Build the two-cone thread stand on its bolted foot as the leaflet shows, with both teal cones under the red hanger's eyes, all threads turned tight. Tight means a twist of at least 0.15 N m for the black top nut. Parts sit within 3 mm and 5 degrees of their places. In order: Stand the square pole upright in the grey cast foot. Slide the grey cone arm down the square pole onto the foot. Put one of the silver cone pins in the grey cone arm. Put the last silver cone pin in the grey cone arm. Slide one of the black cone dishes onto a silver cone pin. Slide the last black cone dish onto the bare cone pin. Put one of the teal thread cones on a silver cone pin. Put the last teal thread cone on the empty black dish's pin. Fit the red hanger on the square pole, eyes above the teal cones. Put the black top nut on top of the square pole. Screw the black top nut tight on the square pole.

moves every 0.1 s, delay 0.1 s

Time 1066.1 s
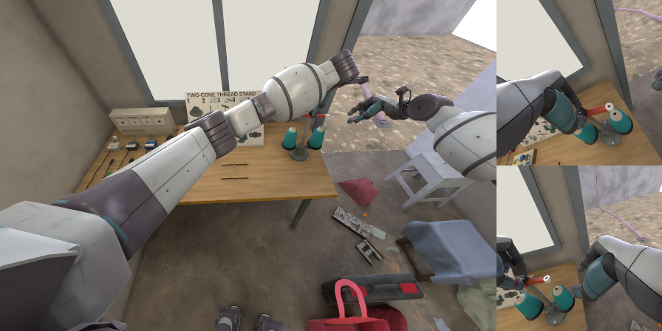C551 R612619414438574524536500593020t521530653i523586654m508554593e652580262 L569616423501600501515501401010t524464653i523422654m509445579e473584342

L501500500500509500500
L501500500500506500500
L500500500500504499500t498471490
L499500500500503499500
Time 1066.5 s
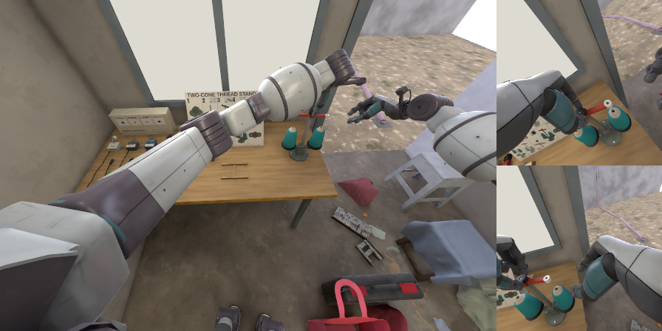C551 R612619414438574524536500593020t521530653i523586654m508554593e652580262 L569616423500600500504500400010t525464653i523423654m509445579e470584343

L499500500500504500500
L500500500500505500500e495497502
L500500500500507500500
L499500501500509500500
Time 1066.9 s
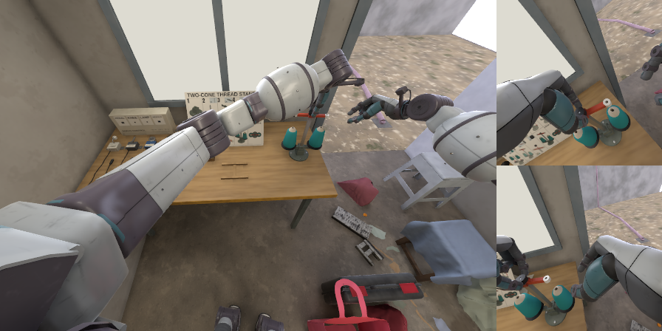C551 R612619414438574524536500593020t521530653i523586654m508554593e652580262 L569616423500600501498501400010t525463653i523423654m509445579e468584343

L500501500499508500500t497471490
L500500500500499500500
hold
hold
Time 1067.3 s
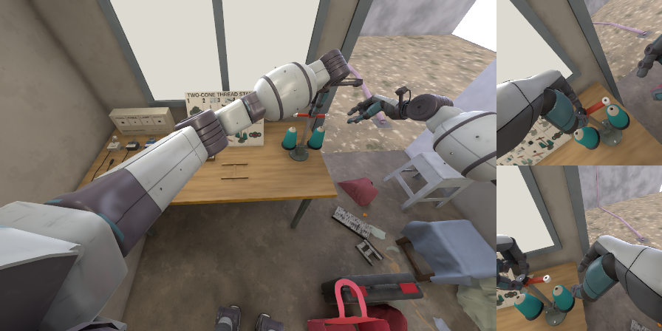C551 R613619414438574524536500593020t521530653i523586654m508554593e652580262 L569616423500600501494501400009t525463653i523422654m509445579e467584343

Lt496472490
hold
hold
L499500500500504500500
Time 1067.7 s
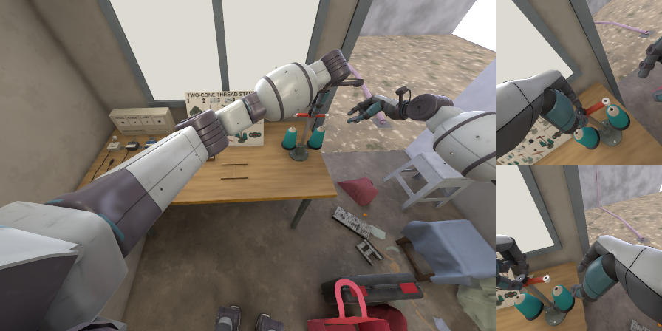C551 R612619414438574524536500593020t521530653i523586654m508554593e652580262 L569616423500600501494501400009t525463653i523422654m509445579e467584343

L500500500500508500500
hold
L498500501500503500500t495472490
hold
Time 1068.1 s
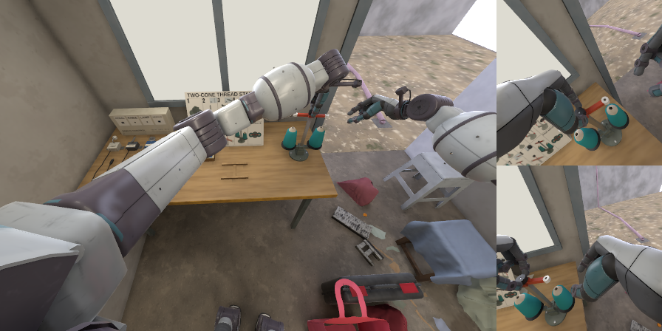C551 R612619414438574524536500593020t521530653i523586654m508554593e652580262 L569616423500600501488501401009t525463653i523422654m509445579e465584343

hold
L499500500500505500500
L499500500500508500500
L499500501500506500500t494472490i505529489
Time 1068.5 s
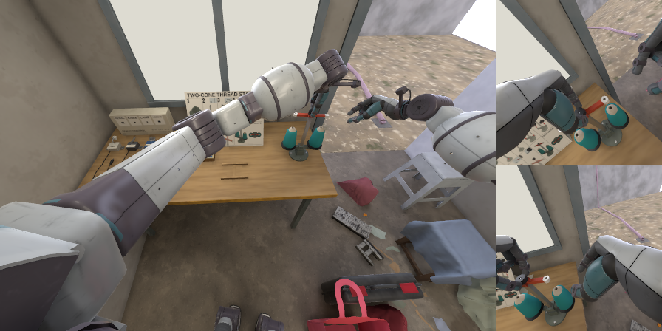C551 R612619414438574524536500593020t521530653i523586654m508554593e651580262 L569616423500600501484501401009t525463653i523422654m509445579e464585344

hold
hold
L499500500t496472490i505529489m500499499
L497500500500501500500
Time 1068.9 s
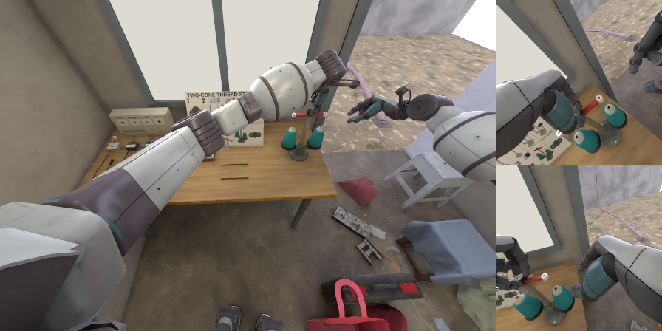C551 R612619414438574524536500593020t521530653i523586654m508554593e651580262 L570616423500600501481501402005t518461652i524427654m509445579e463585344

Lt503473490i505525489
hold
Lt507473491i503523490
L500500500500500500500
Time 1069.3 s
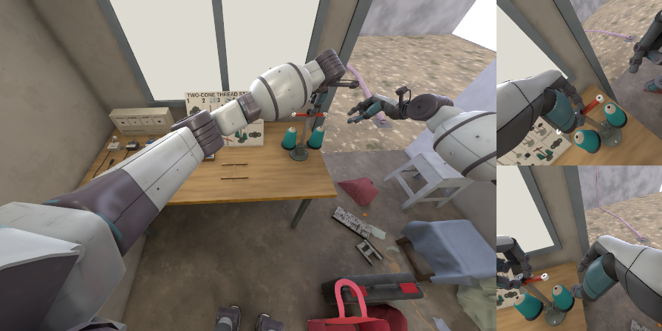C551 R612619414438574524536500593020t521530653i523586654m508554593e652580262 L569616423500600502481502402002t521458652i531429654m509444578e463585344

hold
hold
Lt502477491i495509496
hold
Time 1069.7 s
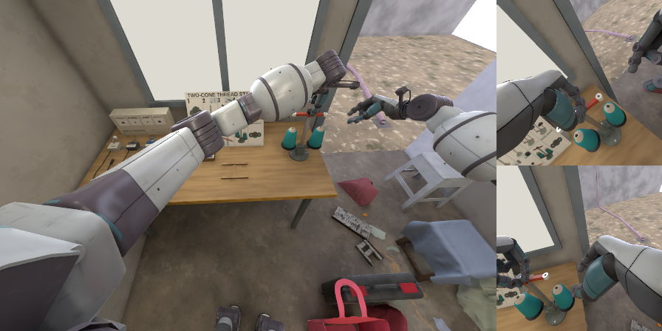C551 R612619414438574524536500593020t521530653i523586654m508554593e652580263 L570616422500600502481502402000t522453651i534442649m509444578e463585344

Lt503477491i496511495
Lt504476490i499514493
Li501514493
Lt505477490
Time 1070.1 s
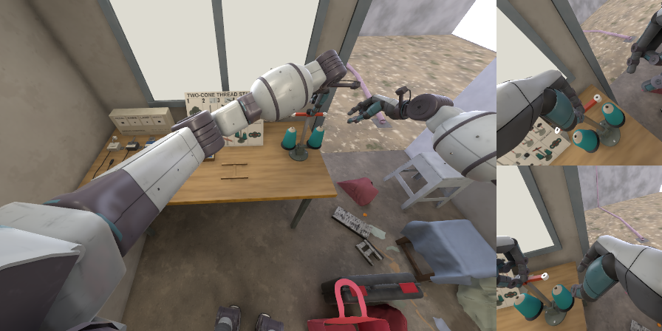C551 R612619414438574524536500593020t521530653i523586654m508554593e651580263 L570616422500600501480501402000t519453651i528441650m509444578e463585344

Lt504488495i501502498m500501504
Lt503507500i499483504m500501509
Lt502518501i497472505m500501509
Lt501519502i497470506m500500508
